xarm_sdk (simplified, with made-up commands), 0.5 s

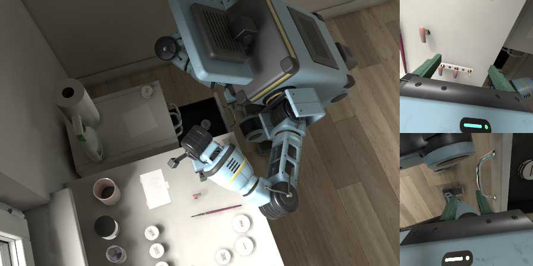R 199 2 418, -11 8 -99, 99 1 -11, 43. L 491 315 801, 0 0 -100, 0 -100 0, 110. Camera 601 707 2152, -10 -34 -94, -95 31 -1
right.set_servo_cartesian([199.2, 2.3, 417.9, -173.6, -4.4, 90.3])
right.set_gripper_position(333)
left.set_servo_cartesian([491.0, 314.7, 801.0, -180.0, 0.0, 0.1])
left.set_gripper_position(850)

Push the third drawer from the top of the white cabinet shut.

right.set_servo_cartesian([182.4, 7.0, 362.6, -173.4, -4.2, 90.0])
left.set_servo_cartesian([490.9, 314.6, 801.2, -180.0, -0.1, 0.0])
